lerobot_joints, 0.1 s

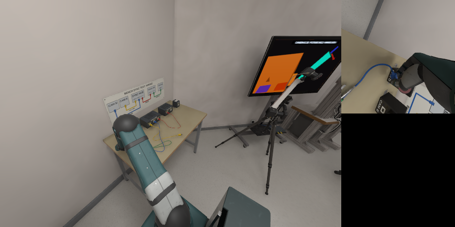R joints 14 47 104 -18 -77, 672 -185 77, 34 -69 -64, 74 62 -28, 2, tips 15 35 124, 16 59 125, 7 45 63. Torso joints 635. Base. Head -53 34. Camera -7 102 826, 50 -67 -56, -80 -60 0
{"j1.pos": 14.2, "j2.pos": 46.9, "j3.pos": 103.5, "j4.pos": -17.9, "j5.pos": -77.4, "grip.pos": 2, "thumb_x.pos": 14.7, "thumb_y.pos": 35.3, "thumb_z.pos": 124.1, "index_x.pos": 15.9, "index_y.pos": 58.8, "index_z.pos": 125.1, "middle_x.pos": 6.8, "middle_y.pos": 45.1, "middle_z.pos": 62.7, "t1.pos": 634.7, "forward.pos": 0.0, "left.pos": 0.0, "turn_left.pos": 0.0, "pan.pos": -53.4, "tilt.pos": 33.9}

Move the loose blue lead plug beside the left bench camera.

{"j1.pos": 14.1, "j2.pos": 51.0, "j3.pos": 101.9, "j4.pos": -20.6, "j5.pos": -70.6, "grip.pos": 0, "thumb_x.pos": 15.7, "thumb_y.pos": 44.3, "thumb_z.pos": 121.1, "index_x.pos": 16.9, "index_y.pos": 50.5, "index_z.pos": 122.2, "middle_x.pos": 6.8, "middle_y.pos": 45.4, "middle_z.pos": 63.3, "t1.pos": 634.7, "forward.pos": 0.0, "left.pos": 0.0, "turn_left.pos": 0.0, "pan.pos": -53.4, "tilt.pos": 33.9}
